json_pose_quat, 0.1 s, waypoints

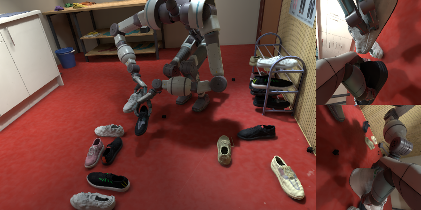R 469 -245 245, 58 0 -82, 0 100 0, 64, tips 21 16 153, 30 100 155, 6 99 155. L 601 -97 197, 54 28 -80, -46 89 0, 63, tips 22 -16 153, 29 -101 155, 6 -97 155. Base. Camera 1616 900 1109, -66 -55 -51, -58 80 -11
{"right": {"position": [0.469, -0.245, 0.245], "rotation": [0.302, 0.001, 0.953, -0.001], "gripper": 0.064, "thumb": [0.021, 0.016, 0.153], "index": [0.030, 0.100, 0.155], "middle": [0.006, 0.099, 0.155]}, "left": {"position": [0.601, -0.097, 0.197], "rotation": [0.309, -0.222, 0.922, 0.076], "gripper": 0.063, "thumb": [0.022, -0.016, 0.153], "index": [0.029, -0.101, 0.155], "middle": [0.006, -0.097, 0.155]}, "base": [0.000, 0.000, 0.000]}

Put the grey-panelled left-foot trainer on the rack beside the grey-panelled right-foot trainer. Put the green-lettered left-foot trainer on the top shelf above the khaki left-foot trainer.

{"right": {"position": [0.470, -0.245, 0.246], "rotation": [0.302, 0.006, 0.953, -0.002], "gripper": 0.050, "thumb": [0.020, 0.043, 0.149], "index": [0.029, 0.083, 0.153], "middle": [0.006, 0.089, 0.152]}, "left": {"position": [0.601, -0.097, 0.198], "rotation": [0.311, -0.222, 0.921, 0.076], "gripper": 0.048, "thumb": [0.023, -0.043, 0.149], "index": [0.028, -0.083, 0.153], "middle": [0.006, -0.089, 0.153]}, "base": [-0.025, -0.011, 0.079]}
